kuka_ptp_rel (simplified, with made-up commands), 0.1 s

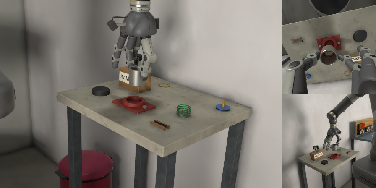R joints 47 25 54 112 -42 64 -85, 540 -19 918, 1 0 -100, 7 100 0, 50, tips 0 -38 176, 30 96 176, 0 35 178, -30 96 176. Torso joints 667. Base. Camera -20 -857 1187, 54 78 -33, 83 -55 4

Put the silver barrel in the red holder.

PTP_REL {A1 -0.40, A2 0.64, A3 -0.48, A4 0.78, A5 -0.58, A6 -1.42, A7 0.48}
GRIP(35.2)
